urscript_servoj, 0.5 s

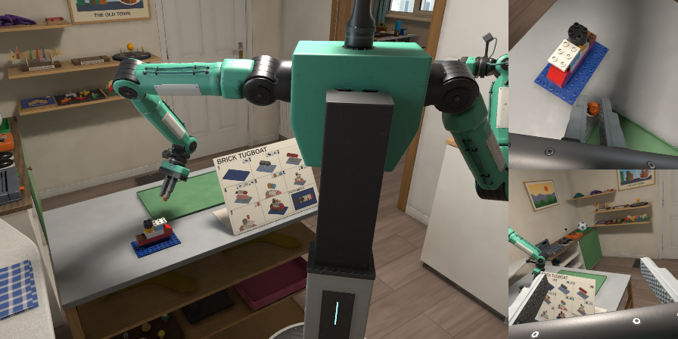R joints 13 32 31 129 -67 84 -26, 428 -289 1396, 34 94 -7, 94 -34 -2, 110. L joints 25 91 -79 104 70 -75 -2, 180 643 942, -55 27 -79, 43 90 0, 14. Torso joints 857. Base. Camera -1009 79 1700, 87 16 -46, 18 -98 -1
servoj([0.2282, 0.5533, 0.5336, 2.2497, -1.1629, 1.4720, -0.4569]) # right
rq_move(0) # right
servoj([0.4284, 1.5816, -1.3777, 1.8067, 1.2217, -1.3122, -0.0408]) # left
rq_move(222) # left
set_torso([0.857])
set_base([0.000, 0.000, 0.0000])

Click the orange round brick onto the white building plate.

servoj([0.2293, 0.5537, 0.5314, 2.2480, -1.1643, 1.4717, -0.4574]) # right
servoj([0.3053, 1.6909, -1.4921, 1.9076, 1.2363, -1.0925, 0.0970]) # left
rq_move(254) # left
set_base([0.000, 0.000, 0.0001])
